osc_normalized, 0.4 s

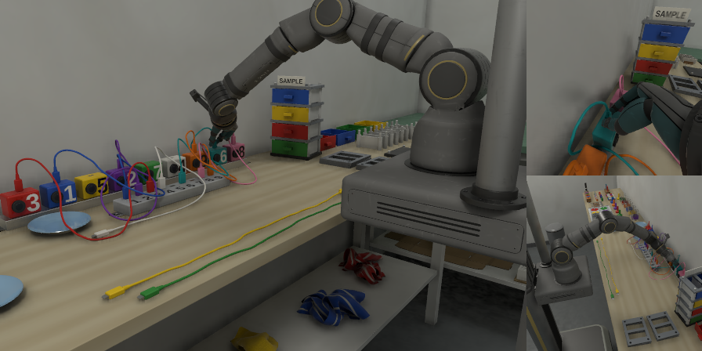R 678 -13 82, 65 -1 -76, -1 -100 0, 2, tips 13 27 104, 14 46 104, 6 38 52. Base. Camera -209 860 326, 61 -74 -26, -77 -64 0

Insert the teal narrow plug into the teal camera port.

[-0.010, -0.014, -0.001, 0.000, 0.000, 0.000, 1.00, 0.006, 0.002, -0.007, 0.000, 0.000, 0.000, 0.000, 0.000, 0.000, 0.000, 0.000, 0.000]
